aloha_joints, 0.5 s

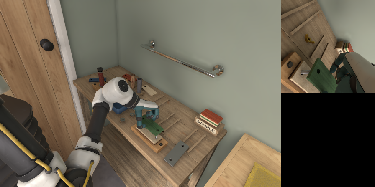R joints -7 31 117 -11 -89 30, 355 -458 80, -22 -38 -90, 87 -50 0, 27, tips 16 19 107, 17 75 108, 6 45 63, -10 43 57, -22 41 52. Torso joints 331. Base. Camera -97 -553 572, 77 24 -59, 33 -94 4
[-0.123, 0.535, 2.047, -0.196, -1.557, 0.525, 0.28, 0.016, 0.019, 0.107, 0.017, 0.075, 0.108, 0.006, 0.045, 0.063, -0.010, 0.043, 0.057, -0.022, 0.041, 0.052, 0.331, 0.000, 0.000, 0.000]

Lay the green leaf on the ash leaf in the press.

[-0.128, 0.508, 2.015, -0.221, -1.519, 0.523, 0.12, 0.018, 0.036, 0.102, 0.019, 0.059, 0.102, 0.006, 0.045, 0.063, -0.010, 0.043, 0.057, -0.021, 0.041, 0.052, 0.331, 0.000, 0.000, 0.000]
